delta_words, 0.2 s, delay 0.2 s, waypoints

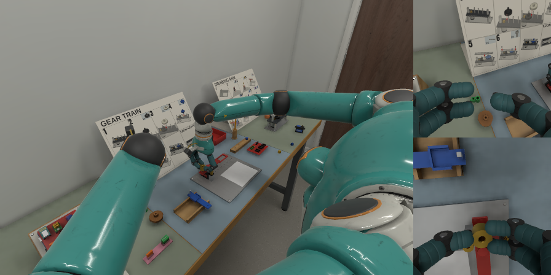R -25 514 636, -5 100 6, -74 -8 67, 12, tips 0 -17 130, 12 11 130, -12 13 131. L -188 352 447, -34 65 68, 89 0 45, 16, tips 0 17 130, 12 -16 131, -12 -16 130. Base. Camera 589, -1 51 86, 100 2 0

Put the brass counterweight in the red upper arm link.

R right 1 down 13 tipaway 0 close 12t500507497i500493496m500492495 L right 0 ccw 1 open 1t500500500i500500500m500501500
